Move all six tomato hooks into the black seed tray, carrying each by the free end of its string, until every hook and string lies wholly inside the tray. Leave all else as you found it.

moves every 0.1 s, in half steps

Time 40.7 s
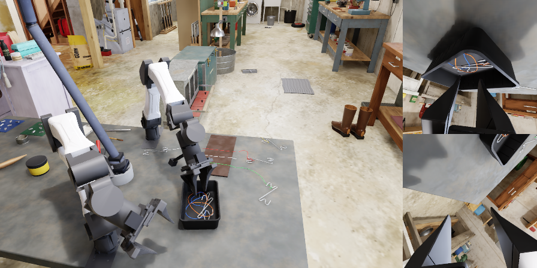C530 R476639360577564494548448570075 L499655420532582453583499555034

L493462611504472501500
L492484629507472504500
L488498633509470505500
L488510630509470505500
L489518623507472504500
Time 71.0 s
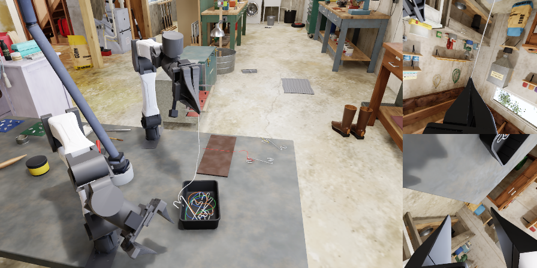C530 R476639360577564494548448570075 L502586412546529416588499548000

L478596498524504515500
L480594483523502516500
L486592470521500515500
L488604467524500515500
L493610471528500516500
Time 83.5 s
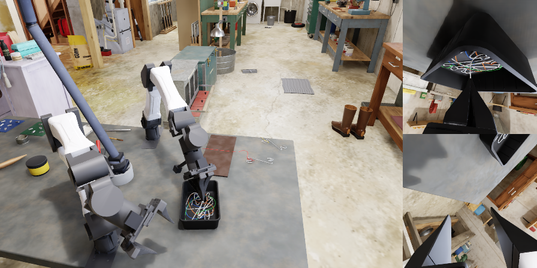C530 R476639360577564494548448570075 L500659411529578445589500546000

hold
L498504493500500500500
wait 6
L501504493500500500524
hold
L498504493
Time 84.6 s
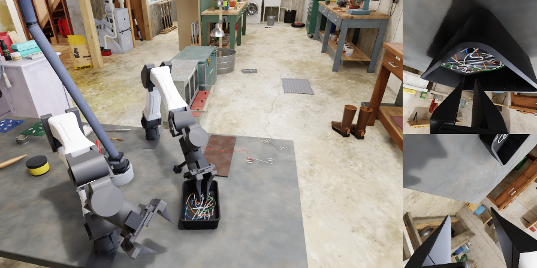C530 R476639360577564494548448570075 L501659411529578445589500546024

hold
hold
hold
hold
L499482502500496500510
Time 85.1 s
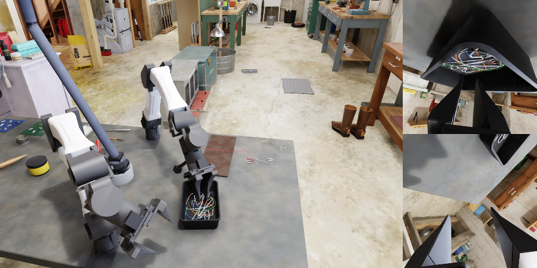C530 R476639360577564494548448570075 L501659411529578444589500546028

L498462512502492501500
L496452536506486502500
L497446557507480504500
L499444580503476503500
L499458601503476503500
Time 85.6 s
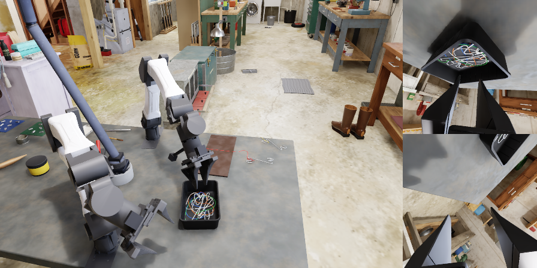C530 R476639360577564494548448570075 L500651423533582453582500558034

L500480619505474504500
L498496621507474504500
L494504623507474504500
L493504619507476504500
L493504619506476505500
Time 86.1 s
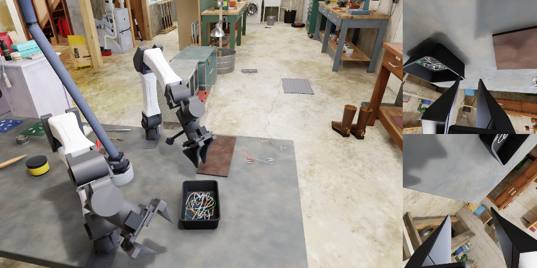C530 R476639360577564494548448570075 L500650450539584463570499572034

L495506618506476505500
L494510620506476505500
L491512617507476504500
L489514613506478505500
L490518612506478505500
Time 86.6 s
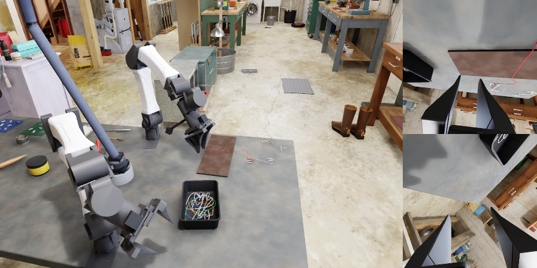C530 R476639360577564494548448570075 L499653476543586474555498583034

L495526610506480505500
L498532605505480504500
L497538591505480504500
L496542574503482503500
L495548553505484504500
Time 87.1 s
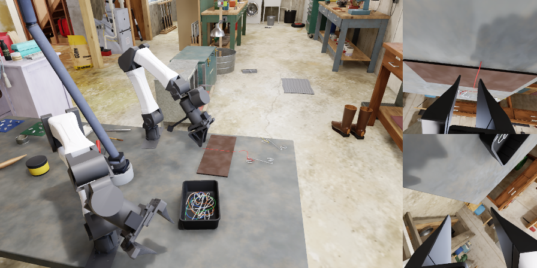C530 R476639360577564494548448570075 L499662498544589486539495592034

L496550536505486504500
L499544517503490503500
L498540509
L498530506
L498522506
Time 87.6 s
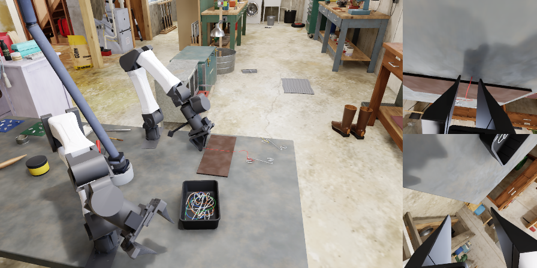C530 R476639360577564494548448570075 L499668500543589489535495593034

L498524506
L496528507
hold
L496528507502496501500
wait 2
L509514502502498501500
L521502499502498501482
L520512501
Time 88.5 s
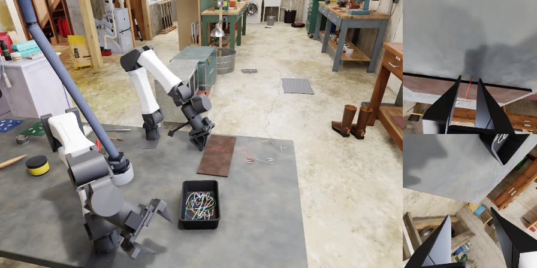C530 R476639360577564494548448570075 L499668500542590489535495593022

L516524503500498497467
L510526503
hold
hold
L506520502
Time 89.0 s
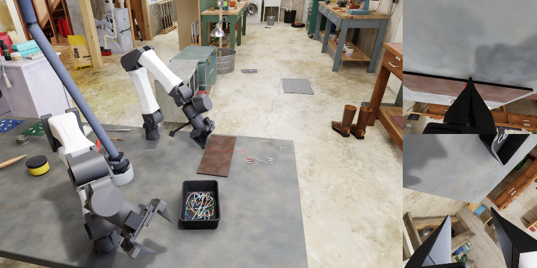C530 R476639360577564494548448570075 L500668500543590489535495594000

L518484497498500496500
L530442491495500493500
L549412488495502491500
L565398484492502488500
L574396486492502488500
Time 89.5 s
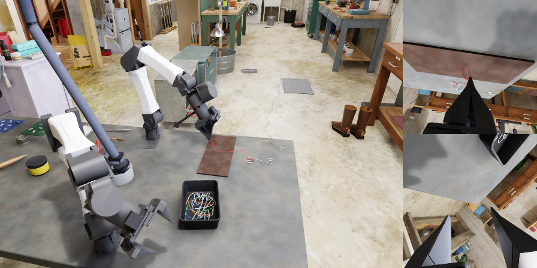C530 R476639360577564494548448570075 L508653498546588486535496594000

L574398489493502489500
L571404489495502491500
L568410487494504492500
L567414482492504491500
L569414479492504488500
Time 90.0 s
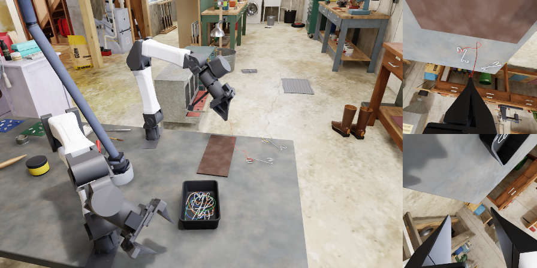C530 R476639360577564494548448570075 L526631495555581480536498593000

L569412477492504488500
L566412477492504488500
L559414476490504487500
L554416475490504484500
L553418477490504484500
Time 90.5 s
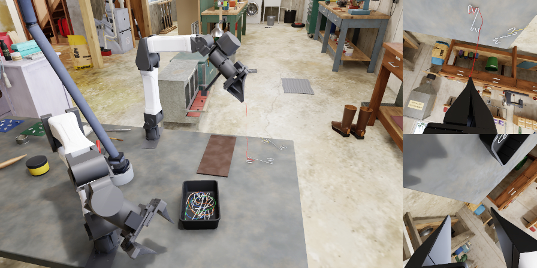C530 R476639360577564494548448570075 L541609488565571473538501592000

L551420482490504484500
L547422484488506483500
L542424483488506480500
L542424483487506479500
L544424485485508474500
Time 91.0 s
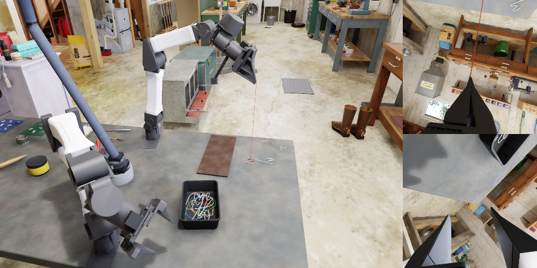C530 R476639360577564494548448570075 L551590484574557463542505591000

L540434484485508472500
L531448479485508474500
L522452467485508474500
L516452456483510473500
L511450452482510472500
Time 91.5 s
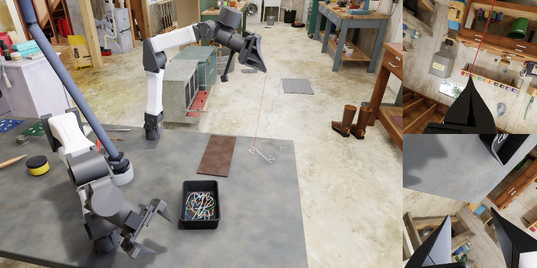C530 R476639360577564494548448570075 L558579477581535453548506587000

L506442445482514472500
L508422444480514471500
L509404442480514471500
L506404440482514472500
L500416435483516473500
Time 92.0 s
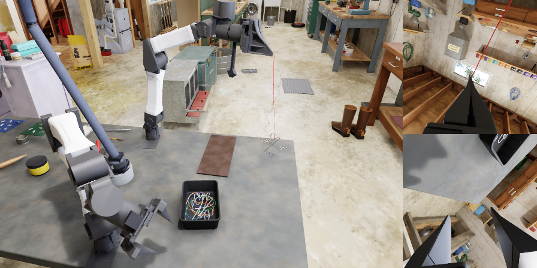C530 R476639360577564494548448570075 L560561465581510442558506581000

L486432429485516477500
L469442422487516481500
L446456418490518487500
L428468417495518491500
L413470423496518492500
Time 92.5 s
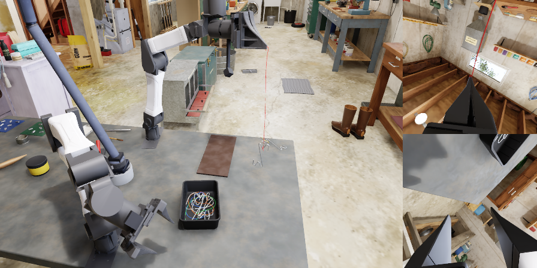C530 R476639360577564494548448570075 L549552446572499431569504572000

L403468430499518492500
L395466439499518492500
L390470442499518494500
L388470444501518496500
L392472442501516496500
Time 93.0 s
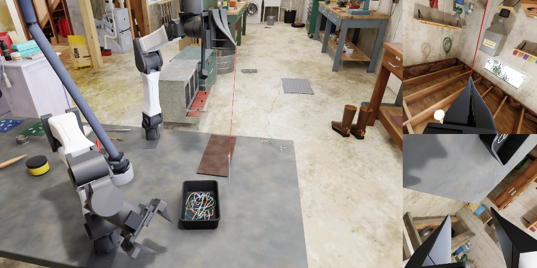C530 R476639360577564494548448570075 L525548429559497420581502559000

L404476441499516494500
L414478441498514496500
L424478445498512496500
L432482444497512495500
L443492447498510496500
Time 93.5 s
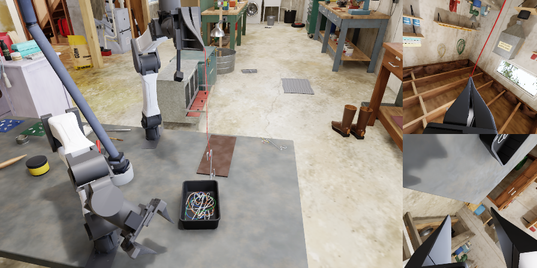C530 R476639360577564494548448570075 L506544416549495413587501549000

L452498452498506496500
L470500467
L488500483
hold
hold
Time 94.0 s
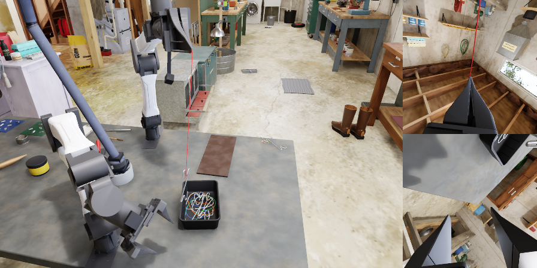C530 R476639360577564494548448570075 L500544412547494412588501547000

L503502490
hold
L502500491500500497500
hold
hold
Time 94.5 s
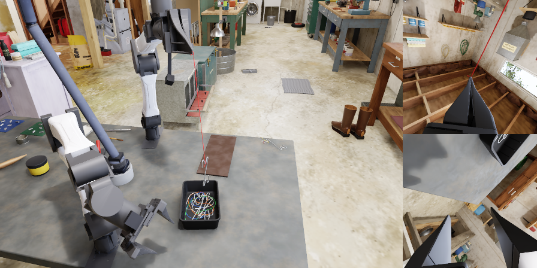C530 R476639360577564494548448570075 L500545411547494412588501547000

hold
hold
hold
hold
hold
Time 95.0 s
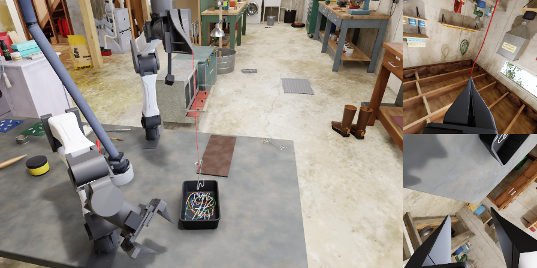C530 R476639360577564494548448570075 L500545411547494412588501547000

L488498480
L476498467500502497500
L471494460497502497500
L479492469495500496500
L494498485498500496500
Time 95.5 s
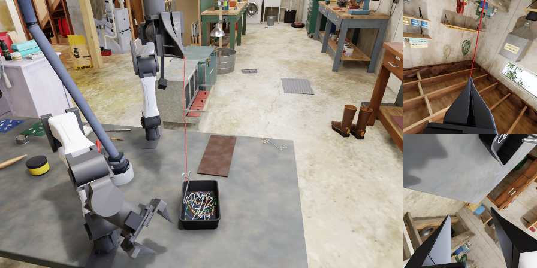C530 R476639360577564494548448570075 L496545405546494411589500546000

L511502499500500497500
L518506513501502498500
L525508526503500500500
L526506532
L517496530500498500500
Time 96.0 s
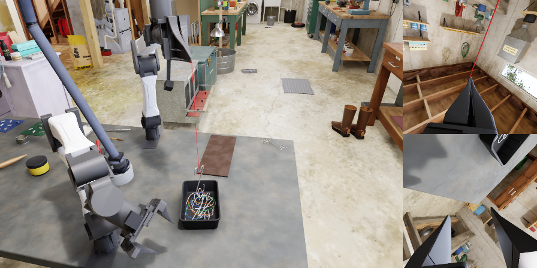C530 R476639360577564494548448570075 L501548408546497411589500546000

L506488524
L500484518
hold
L498492512
hold
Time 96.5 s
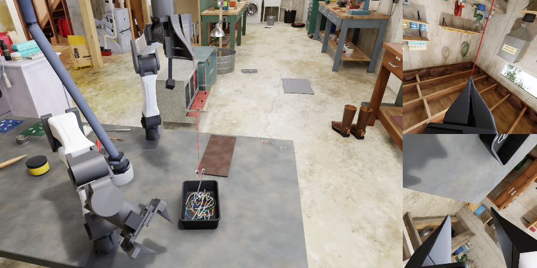C530 R476639360577564494548448570075 L501548410546496412589500546000

hold
hold
hold
hold
hold
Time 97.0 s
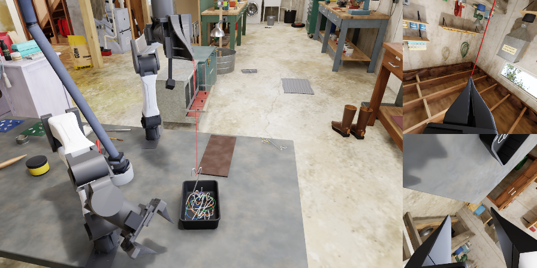C530 R476639360577564494548448570075 L501548410546496412589500546000

hold
hold
hold
hold
hold
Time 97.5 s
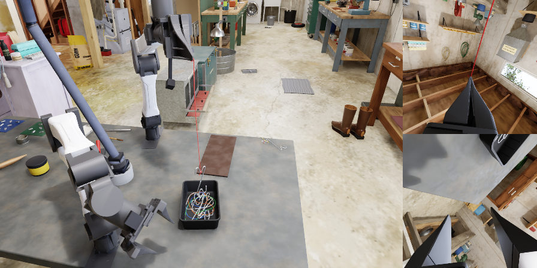C530 R476639360577564494548448570075 L501548410546496412589500546000

hold
hold
L502488520
L503486528496500499500
L503488534496498499500
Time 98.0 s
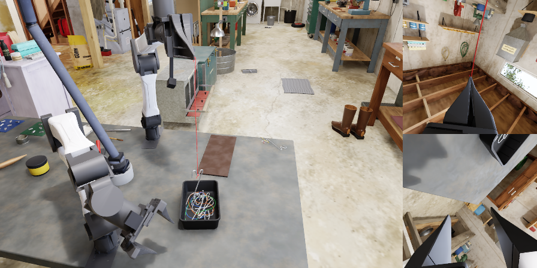C530 R476639360577564494548448570075 L502548412547496412588500547000

L500488531
L498488527496496499500
L500488528496494499500
L502490533497494500500
L502490535
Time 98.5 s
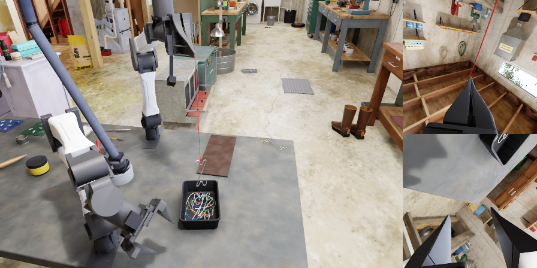C530 R476639360577564494548448570075 L502548417549496413587500549000

L504496542500496500500
L506506546503496503500
L503516537505496504500
L501532521506498505500
L500554503512500507500
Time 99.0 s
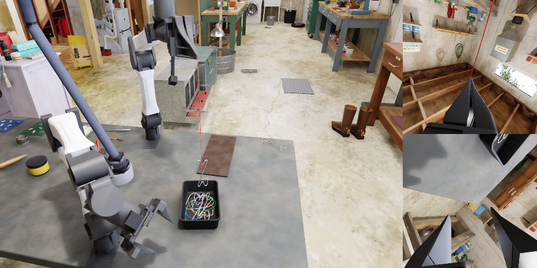C530 R476639360577564494548448570075 L503553424551501414586499551000

L503568487517500511500
L507564457515502510500
L512564429512502510500
L506582427518504513500
L495596449521504515500
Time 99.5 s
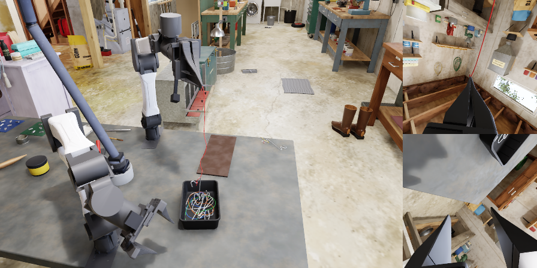C530 R476639360577564494548448570075 L505570413549517415587499550000

L486592473520504514500
L482584485518504513500
L481588489521504512500
L482596493523502514500
L485606496524500515500
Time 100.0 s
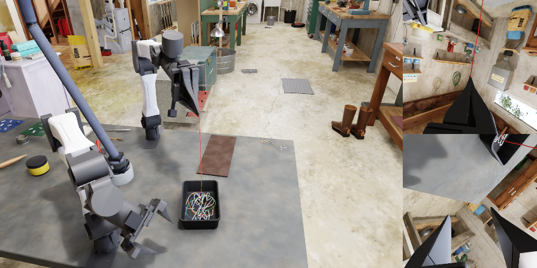C530 R476639360577564494548448570075 L501587410545532417588499547000

L487610503526500516500
L485604518524500515500
L482602534524498515500
L485610537526498516500
L490610534527498517500
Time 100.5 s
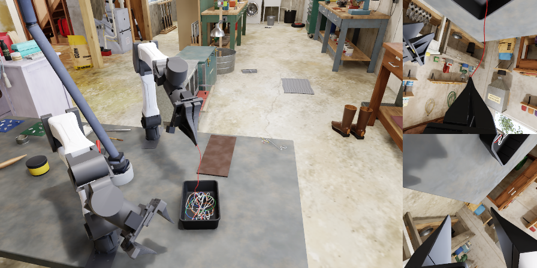C530 R476639360577564494548448570075 L499612415540553426588499547000

L500602526526498516500
L512602517523498516500
L517606504523498516500
L518610491526498516500
L511612481526500516500
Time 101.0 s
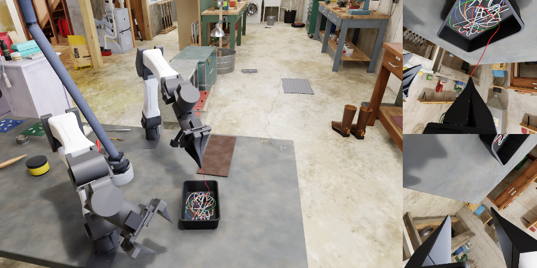C530 R476639360577564494548448570075 L501634416535570437588499547000

L507608472521500515500
L502606473515500510500
L495604475512500507500
L488592480506500505500
L480582486506500505500
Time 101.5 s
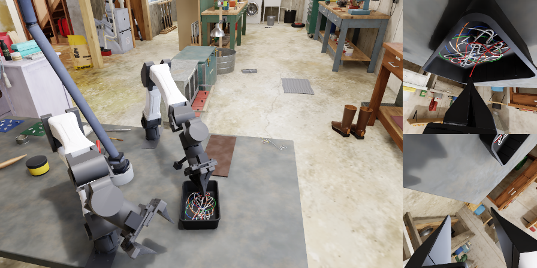C530 R476639360577564494548448570075 L501656411530578445588500547000

L483558496
hold
hold
hold
hold
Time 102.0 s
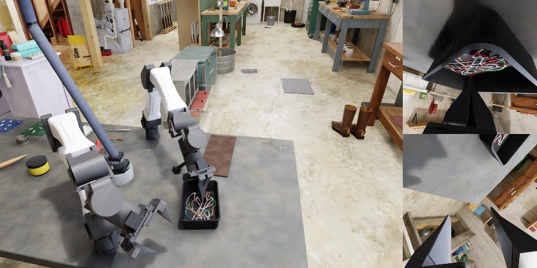C530 R476639360577564494548448570075 L500659410529579445588500547000

hold
hold
hold
hold
L496520499502498501524
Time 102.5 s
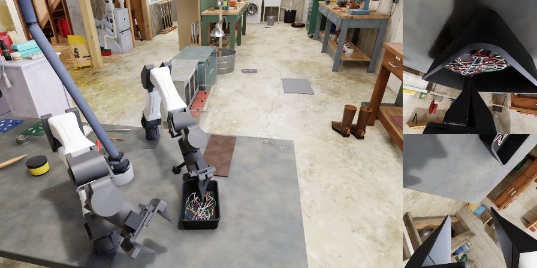C530 R476639360577564494548448570075 L500659410529579445588500547000

hold
hold
hold
L496518502504500501500
hold
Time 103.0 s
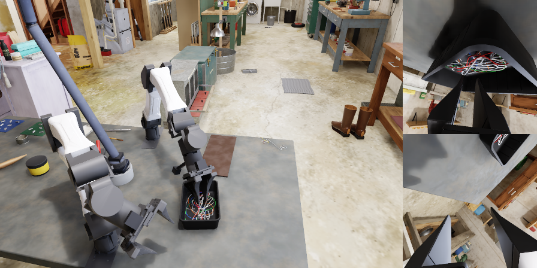C530 R476639360577564494548448570075 L500660410529578445588500547024

hold
hold
hold
hold
L502484501502496501516
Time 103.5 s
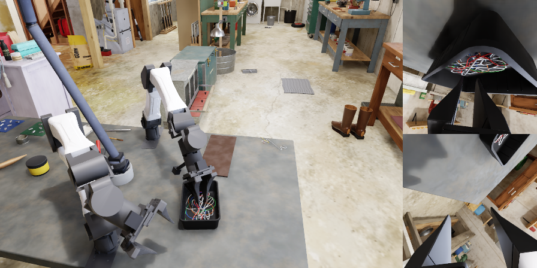C530 R476639360577564494548448570075 L500659410529578445588500547025

L507454504500492500500
L512432520500486503500
L520424545501480506500
L530436577502478507500
L538454602502476507500
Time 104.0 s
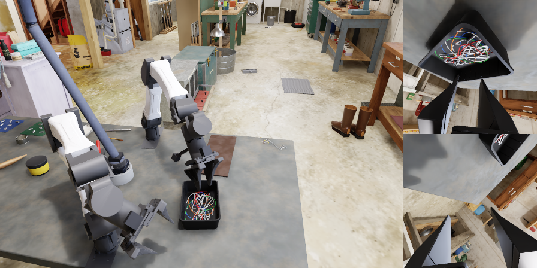C530 R476639360577564494548448570075 L504650421531582453582502558040

L538474614502476507500
L535486615504478508500
L532496615507478511500
L529502618507480511500
L529500618507480511500
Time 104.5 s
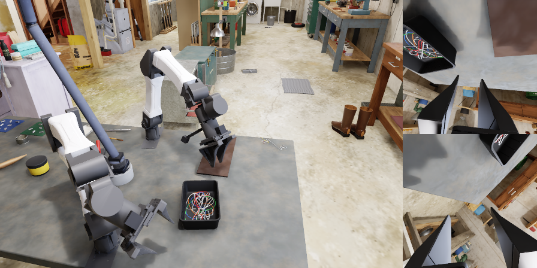C530 R476639360577564494548448570075 L514649448534586462569504572040

L530494614505480509500
L530490611504480508500
L529492612504480508500
L529494612504480508500
L530494611504482508500
